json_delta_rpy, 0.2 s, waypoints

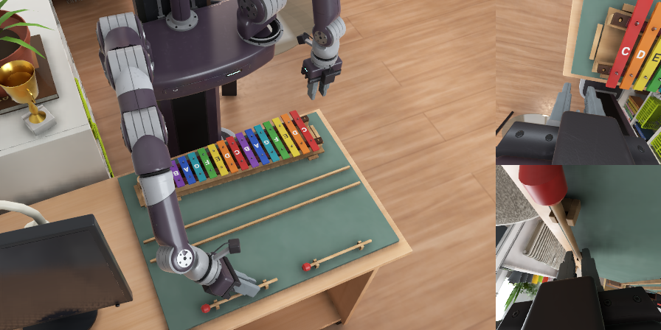R 674 -107 37, 31 65 -70, -92 1 -40, 14. L 253 281 116, 0 0 -100, 0 -100 0, 25. Base. Camera 1063 -299 1189, -51 23 -83, 40 92 1

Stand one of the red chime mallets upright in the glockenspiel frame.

{"right": {"position": {"x": 0.4, "y": -1.1, "z": -0.3}, "rotation": {"roll": 0.0, "pitch": 0.1, "yaw": 0.1}, "grip": 0.00}, "left": {"position": {"x": 0.1, "y": -0.2, "z": 0.0}}, "base": {"forward": -0.1, "left": -0.1, "turn_left": 0.0}}
